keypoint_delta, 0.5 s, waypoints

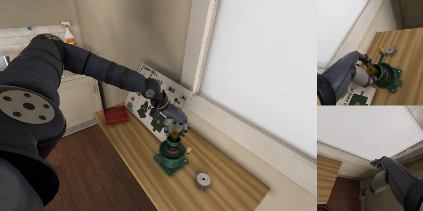R 328 112 124, 0 100 0, 94 0 34, 96, tips 15 -12 123, 21 106 124, 4 106 125, -13 107 122, -28 104 102. L 87 483 478, -1 100 0, -100 -1 1, 35, tips 15 -21 124, 24 -72 125, 7 -72 125, -10 -40 65, -22 -40 57. Camera 661, 3 59 81, 100 -5 0

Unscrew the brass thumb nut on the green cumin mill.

R500500500 L500500500519500532485500467t500500500i500501500m500500500r500500501l500500502
